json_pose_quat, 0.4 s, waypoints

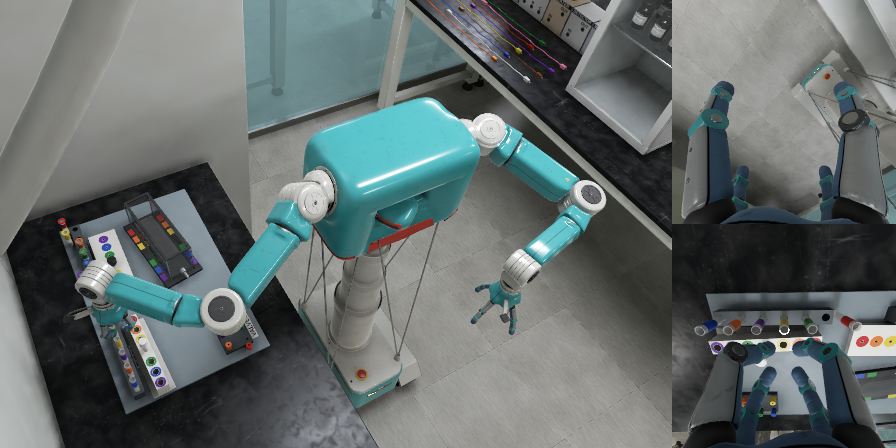R -12 -764 160, 0 1 -100, -70 71 1, 30, tips 0 -22 123, 22 0 123, 0 22 123, -22 0 123. L 394 144 152, 0 0 -100, 0 -100 0, 126, tips 0 73 123, 73 0 123, 0 -73 123, -73 0 123. Base. Camera 780 -725 1483, -50 37 -79, 49 86 9
{"right": {"position": [-0.012, -0.764, 0.160], "rotation": [0.000, -0.381, 0.925, 0.003], "gripper": 0.030, "thumb": [0.000, -0.022, 0.123], "index": [0.022, 0.000, 0.123], "middle": [0.000, 0.022, 0.123], "ring": [-0.022, 0.000, 0.123]}, "left": {"position": [0.394, 0.144, 0.152], "rotation": [0.000, -1.000, 0.000, 0.001], "gripper": 0.126, "thumb": [0.000, 0.073, 0.123], "index": [0.073, 0.000, 0.123], "middle": [0.000, -0.073, 0.123], "ring": [-0.073, 0.000, 0.123]}, "base": [0.000, 0.000, 0.000]}

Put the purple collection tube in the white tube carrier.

{"right": {"position": [0.031, -0.779, 0.122], "rotation": [0.000, -0.382, 0.924, 0.002], "index": [0.022, 0.000, 0.124], "middle": [0.000, 0.022, 0.124], "ring": [-0.022, 0.000, 0.124]}, "left": {"rotation": [0.000, -1.000, 0.000, 0.000]}}
